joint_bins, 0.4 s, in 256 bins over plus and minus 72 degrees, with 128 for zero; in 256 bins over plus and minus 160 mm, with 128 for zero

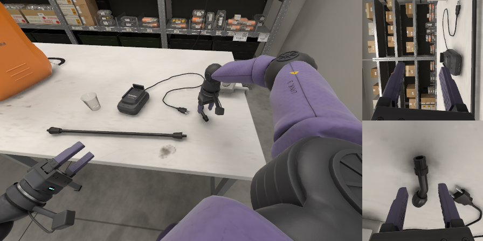R joints 96 66 -122 69 101 -57 17, 370 -405 52, 9 -2 -100, 29 96 0, 42. L joints 17 31 -19 104 112 -50 11, 369 32 172, 30 -95 -1, 14 5 -99, 48. Torso joints 415. Camera 96 -51 475, 51 -41 -75, -63 -78 0

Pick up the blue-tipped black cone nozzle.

114 119 131 112 137 135 119 157 128 128 128 128 128 128 128 180 128
